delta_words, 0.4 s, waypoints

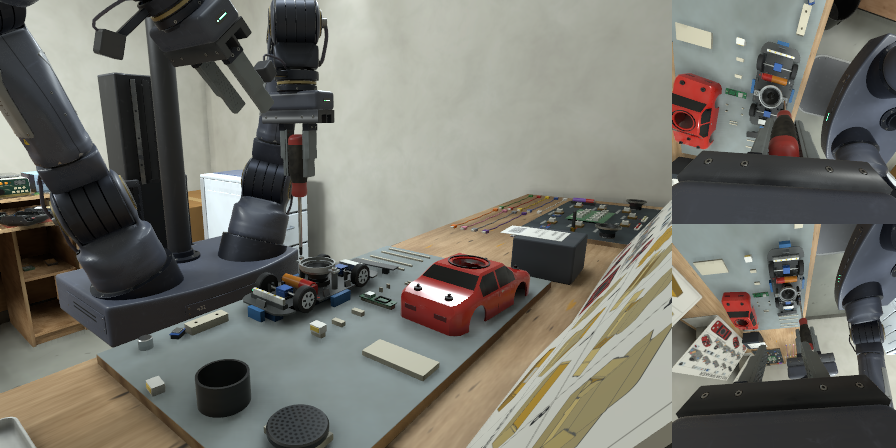R -111 -25 570, 44 74 50, -75 0 66, 48. L -61 76 713, 0 100 0, -85 0 52, 29. Base. Camera 298, 0 23 97, 100 1 0

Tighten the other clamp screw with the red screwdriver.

R right 0 L left 1 down 6 cw 2 close 29 B500500500
